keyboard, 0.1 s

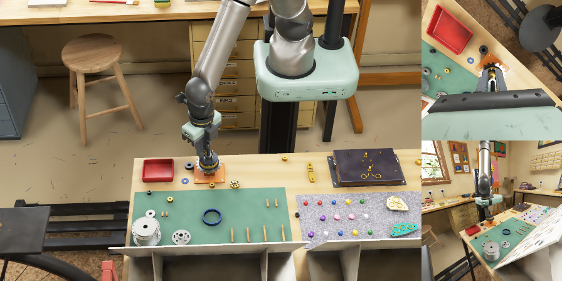R -55 1182 1127, 0 100 0, 69 0 72, 15. Base. Camera 1266, -2 71 70, 100 3 0

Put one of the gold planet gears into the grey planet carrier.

> z12
